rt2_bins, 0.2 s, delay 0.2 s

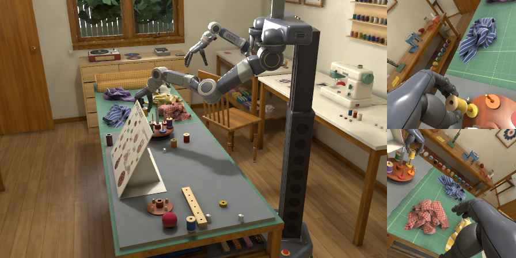R 440 -364 317, 0 0 -100, 97 26 0, 96, tips 15 -12 123, 21 106 124, 4 106 125, -13 107 122, -28 104 102. L 693 10 166, 1 -1 -100, -94 35 -1, 24, tips 15 -25 124, 25 -63 126, 6 -65 125, -10 -42 56, -22 -42 51. Base. Camera 300 1837 841, 7 -92 -39, -100 -7 -2

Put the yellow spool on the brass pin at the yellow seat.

0 128 128 128 128 128 128 0 128 128 128 128 128 128 128 128 128 128 128 128 128 128 128 128 129 110 128 128 128 230 128 128 128 128 128 128 128 128 128 128 128 128 128 128 128 128 128 128
